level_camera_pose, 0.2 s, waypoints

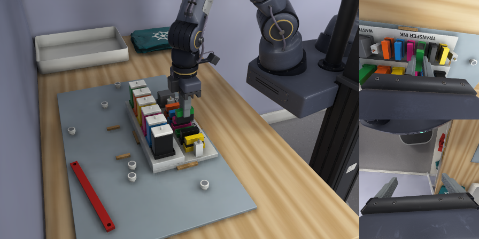R 328 262 1291, 0 100 0, -87 0 -50, 110. L 15 539 778, 0 100 1, 37 0 -93, 15. Base. Camera 644, 0 59 81, 100 0 0
R582565573500600500413500450110 L504635444500600501537500407015 B500500500

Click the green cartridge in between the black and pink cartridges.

L504640443500600500535500406006
